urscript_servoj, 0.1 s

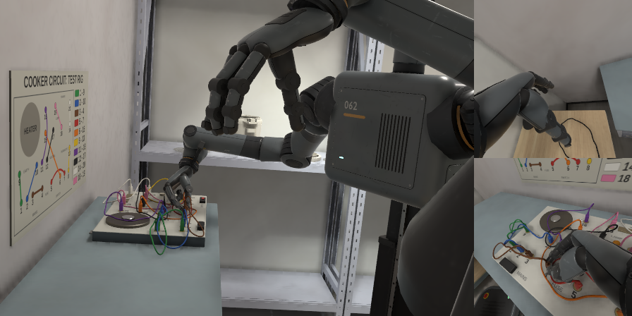R joints -33 46 49 81 96 -89 -17, 214 -621 59, -4 67 -74, 95 -21 -25, 0, tips 15 37 123, 24 56 125, 6 45 63, -14 43 56. L joints 63 71 -31 124 71 -97 60, 547 185 416, 0 0 -100, -100 0 0, 96, tips 17 13 122, 29 -106 123, 6 -107 125, -18 -107 121. Torso joints 733. Base. Camera 878 639 468, -55 -82 -17, -84 54 8
servoj([-0.5709, 0.7971, 0.8536, 1.4075, 1.6840, -1.5607, -0.2905]) # right
rq_move(255) # right
set_thumb([0.015, 0.037, 0.123]) # right
set_index([0.024, 0.056, 0.125]) # right
set_middle([0.006, 0.045, 0.063]) # right
set_ring([-0.014, 0.043, 0.056]) # right
servoj([1.1055, 1.2331, -0.5363, 2.1692, 1.2419, -1.6942, 1.0477]) # left
rq_move(0) # left
set_thumb([0.017, 0.013, 0.122]) # left
set_index([0.029, -0.106, 0.123]) # left
set_middle([0.006, -0.107, 0.125]) # left
set_ring([-0.018, -0.107, 0.121]) # left
set_torso([0.733])
set_base([0.000, 0.000, 0.0000])

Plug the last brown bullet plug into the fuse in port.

servoj([-0.5696, 0.7981, 0.8524, 1.4053, 1.6832, -1.5603, -0.2915]) # right
set_thumb([0.021, 0.060, 0.113]) # right
set_index([0.022, 0.033, 0.114]) # right
set_middle([0.006, 0.045, 0.064]) # right
set_ring([-0.013, 0.042, 0.056]) # right
servoj([1.1071, 1.2315, -0.5377, 2.1685, 1.2412, -1.6951, 1.0481]) # left
set_base([0.000, 0.000, 0.0004])
